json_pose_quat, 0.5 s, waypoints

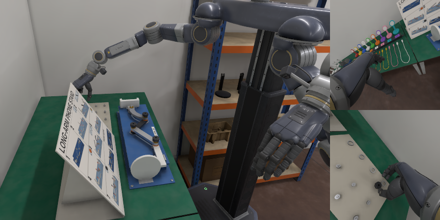R 568 -527 58, -1 0 -100, 100 9 -1, 38, tips 15 20 124, 24 73 125, 6 74 125, -10 40 66, -21 39 59. L 337 397 279, 0 0 -100, -100 0 0, 96, tips 15 12 123, 21 -106 124, 4 -106 125, -13 -107 122, -28 -104 102. Base. Camera 781 628 613, -47 -75 -47, -87 50 6
{"right": {"position": [0.568, -0.527, 0.058], "rotation": [0.003, -0.675, -0.737, 0.002], "gripper": 0.038, "thumb": [0.015, 0.020, 0.124], "index": [0.024, 0.073, 0.125], "middle": [0.006, 0.074, 0.125], "ring": [-0.010, 0.040, 0.066], "little": [-0.021, 0.039, 0.059]}, "left": {"position": [0.337, 0.397, 0.279], "rotation": [0.000, -0.708, 0.706, 0.002], "gripper": 0.096, "thumb": [0.015, 0.012, 0.123], "index": [0.021, -0.106, 0.124], "middle": [0.004, -0.106, 0.125], "ring": [-0.013, -0.107, 0.122], "little": [-0.028, -0.104, 0.102]}, "base": [0.000, 0.000, 0.000]}

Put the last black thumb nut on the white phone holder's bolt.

{"right": {"position": [0.565, -0.528, 0.024], "rotation": [0.001, -0.675, -0.737, -0.002], "gripper": 0.039, "middle": [0.006, 0.073, 0.125], "little": [-0.021, 0.040, 0.059]}}
